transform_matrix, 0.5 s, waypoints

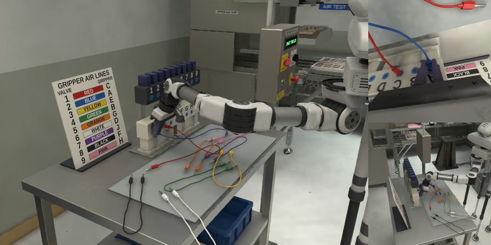R 907 -22 107, 41 -9 -91, 21 98 -1, 13. Base. Camera 346 1189 652, 32 -88 -35, -94 -34 0
matrix: -0.889 0.209 0.406 0.907 0.187 0.978 -0.093 -0.022 -0.417 -0.007 -0.909 0.107; gripper: 0.013
base: 0.000 0.000 0.000

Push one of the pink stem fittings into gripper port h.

matrix: -0.889 0.210 0.407 0.898 0.188 0.978 -0.094 -0.020 -0.418 -0.007 -0.909 0.114; gripper: 0.023
